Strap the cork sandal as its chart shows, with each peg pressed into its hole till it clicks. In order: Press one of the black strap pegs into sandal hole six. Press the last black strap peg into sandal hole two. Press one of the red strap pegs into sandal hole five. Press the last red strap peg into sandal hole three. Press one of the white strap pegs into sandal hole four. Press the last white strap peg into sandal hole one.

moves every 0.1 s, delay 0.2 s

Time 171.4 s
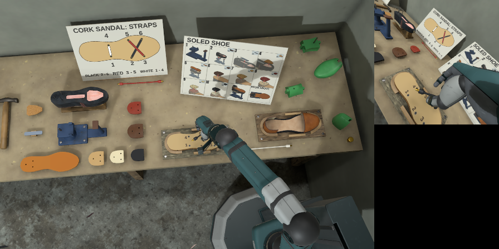C573 R518827339490599488462507592017t515525625i515570626m506543574e584747249

R488518494500497500500
R492513495500498500500
R496507497
R498502499
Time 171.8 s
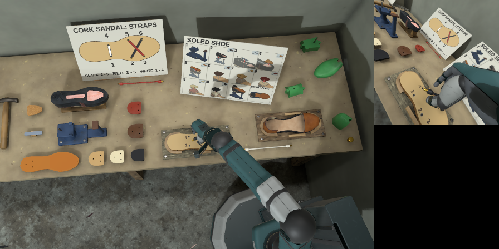C573 R514834336491599488459507591017t515525625i515570626m506543574e582747251

hold
hold
Rt500506500i500495500
hold
Rt500506500i500495500
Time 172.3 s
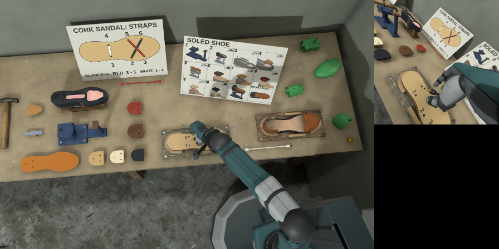C573 R513835336490599488458507591017t515525625i515569626m506543574e581748251

Rt500505500i500494500
Rt500505500i500495500
Rt500505500i501494500
Rt500505500i501494500
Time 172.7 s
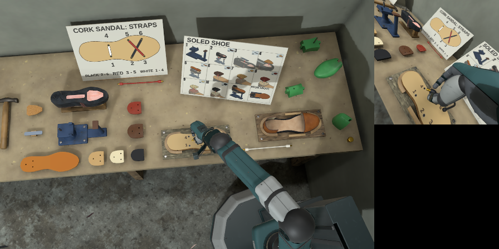C573 R513835336490599488458507591006t515532625i515562626m506543574e581748251

Rt500505500i501494500
Rt500504498i500495498
Rt501510496i502489495m500500498
Rt501515495i502485494m500500497
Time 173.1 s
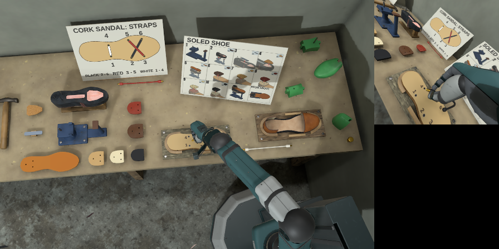C573 R513835336490599488458507591000t515536625i516558627m506543574e581748251

Ri502488496m500500497
Rt501512496i502488496m500500497
Rt500501501i500499501m500500503
Rt500500501i500500501
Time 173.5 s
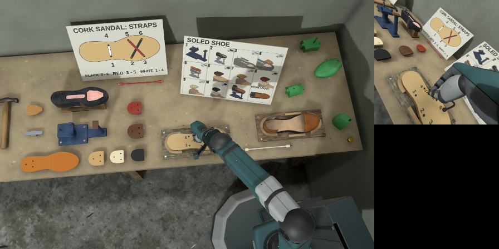C573 R513835336490599488458507591000t515542623i517551624m506543571e581748251

Rt501505498i501495498m500500502
Rt501514495i502486495m500500497
Rt502516494i503485494
Rt501507497i501494497m500500499
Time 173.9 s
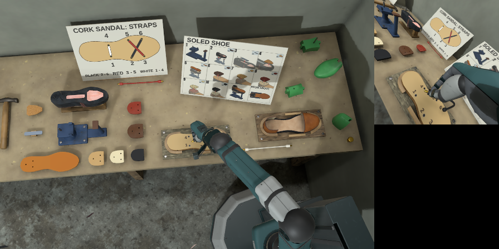C573 R513835336490599488458507591000t515541624i517552625m506543573e581748251

Rt501492500i499509500m500500502
Rt500484500i497516500m500500503
Rt500484501i498515500
hold
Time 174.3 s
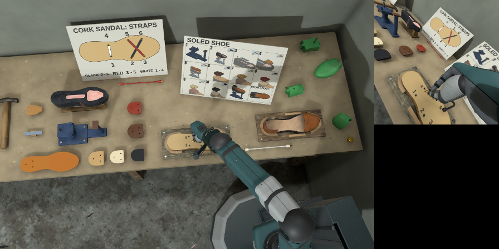C573 R513835336490599488458507591000t515539623i517555625m506543572e581748251

Ri499504500
Rt500499500m500500501
hold
hold
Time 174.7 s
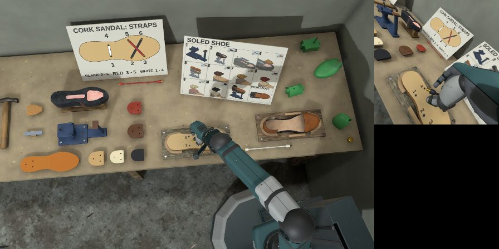C573 R513835336490599488458507591015t515525624i515568625m507543574e581748251

hold
R500500499505499503500
R501500498511498506500
R502501497513498508500
R501502497514498509500
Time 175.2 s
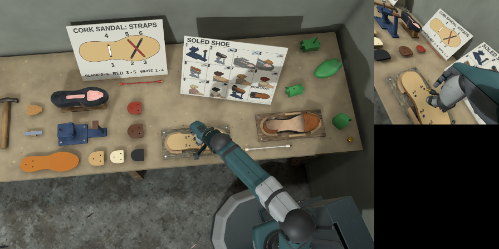C573 R513835336489599491458504591015t515525624i515568625m507543575e582747250

R501502498514498509500
R501501498514499508500
R501501498512499507500
R501501498509499505500
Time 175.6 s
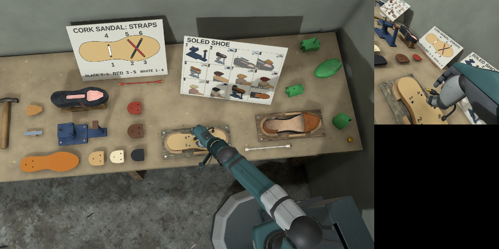C573 R513835336477597511456479588015t515525624i515568625m507543575e586746245

hold
R500501500501500501500
hold
hold
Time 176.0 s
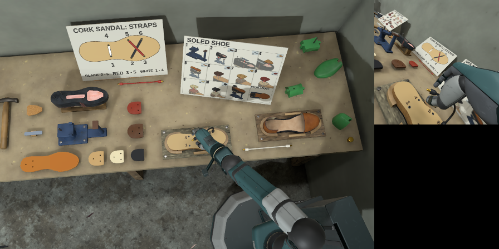C573 R513835335469592523457465583015t515525624i515568625m507543575e587745244

Rt500505500i500496500
R500501500
Rt500505500i500496500
Rt500504500i500496500
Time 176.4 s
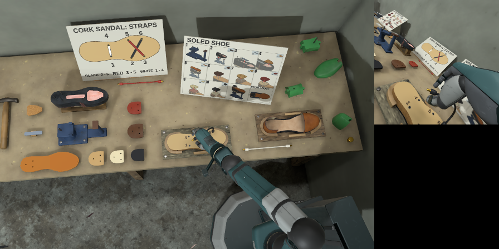C573 R513836335469592523457464583012t515528624i515566625m507543575e587745244

Rt500504500i500496500
Rt500504500i500495500
Rt500504500i501495500
Rt500504500i501495500
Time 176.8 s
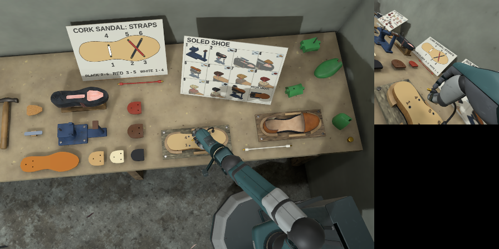C573 R513836335469592523457464583004t515533624i515562625m507543575e587745244

Rt500503499i501497499
Rt500509497i501492497m500500498
Rt501514494i502486494m500500497
Rt501515494i502485494m500500497
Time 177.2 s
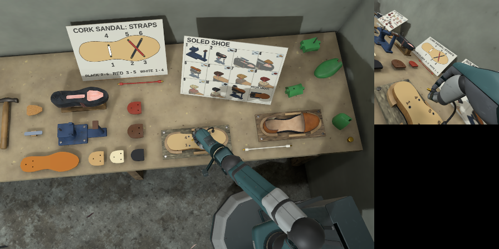C573 R513836335469592523457464583002t516534625i516559626m507543575e587745244

Rt502516495m500500497
Rm500500497
Rt502519493i503482493m500500497
R501500497502497497500t503528488i505474488m500500497
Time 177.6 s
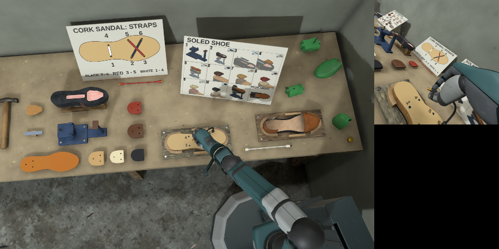C573 R513836335469592523457464583000t515536624i516558625m507543571e587745244

R501501494504494493500t504529487i506473487m500500497
R501502493503492489500i506472486m500500497
R500504494500491486500m500500497
R499504495498491485500
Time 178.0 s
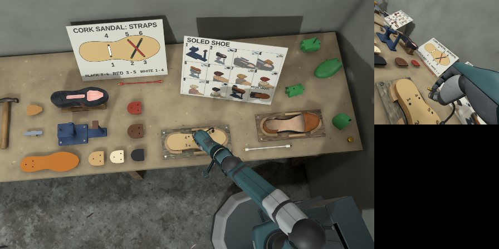C573 R514836334474593525450465579000t515536624i516558625m507544567e587745243

R499504496497491485500m500501498
R499505497497490485500
R498506498496490485500
R498506498496490486500
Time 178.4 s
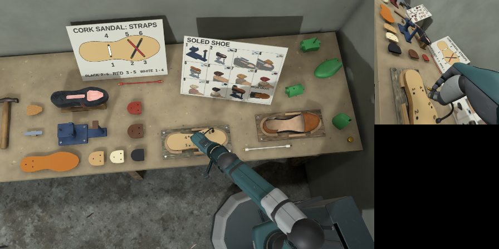C573 R514838332493598520433480572000t516536624i516558625m507544564e586745244

R498506498497489487500
R498506498498488487500
R498507499499487488500
R499507499500487489500
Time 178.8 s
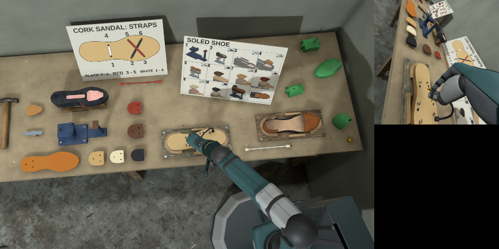C573 R514841331511598516420499560000t516536624i516558625m507545564e583746247

R499508499501486489500
R499508499502485490500
R499508499504485491500
R500508499505485493500
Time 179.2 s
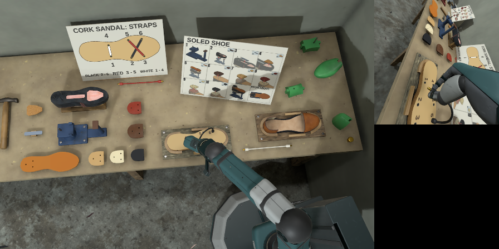C573 R514844330524595520410514542000t517536624i516557625m507545564e580748251

R500508499506485494500
R501508500507485494500
R502508500507485495500
R502507499509486496500t500529486m500500499
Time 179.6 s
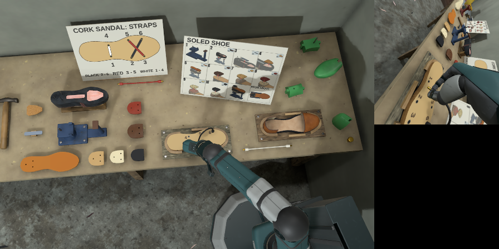C573 R515848331528590534405521522000t518536624i516557625m507545564e578749252

R503506499510486497500
R505505499512487498500
R506505499513489500500
R507504499514491502500
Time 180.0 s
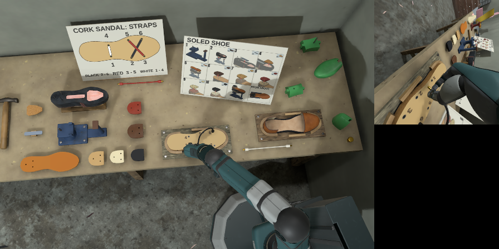C573 R516851331524582552403526505000t518537624i516558625m507545563e578748251

R507502499515492503500
R508501499516494504500
R508501499516495506500
R507499498516497508500t499528487i506471486
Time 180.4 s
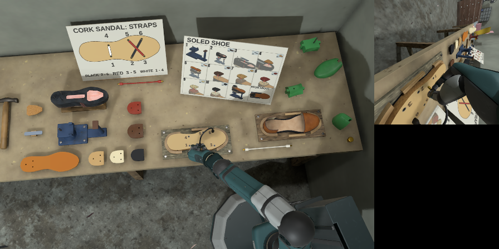C573 R518851332515571569403523497000t518537624i516558625m507545563e581747249

R507498498515499510500
R508497498514500511500
R507497498514501511500
R507498498513501510500
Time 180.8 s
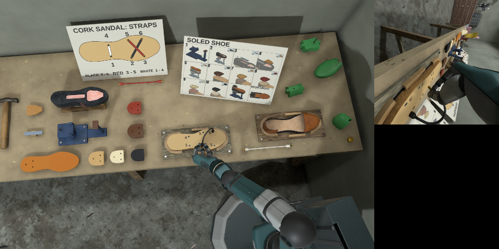C573 R521850331503551586401510498000t518537624i516558625m507545563e582747248

R506500499511501509500
R504508500508500506500
R502515500504500502500t498528487i506471485
R500512500
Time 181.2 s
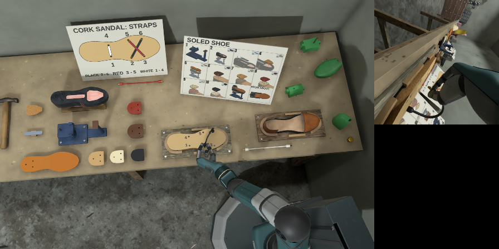C573 R523849331499537593400497500000t518537624i516558625m507545563e579748252

R500504500
hold
hold
hold
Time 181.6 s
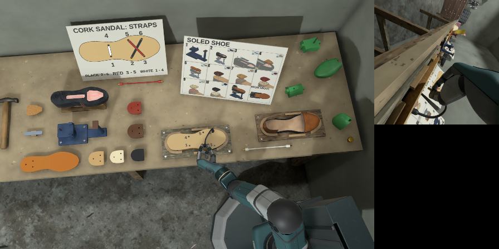C573 R524853331498533594400495500000t514537624i516558625m507545563e575751257

Rt504527488
hold
hold
hold
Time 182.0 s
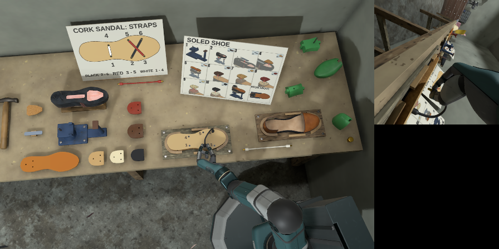C573 R524853331498533594400495500000t513537624i516558625m507545563e575751257

hold
R500502500503500502500
R500504499505500504500
R500505499506500504500
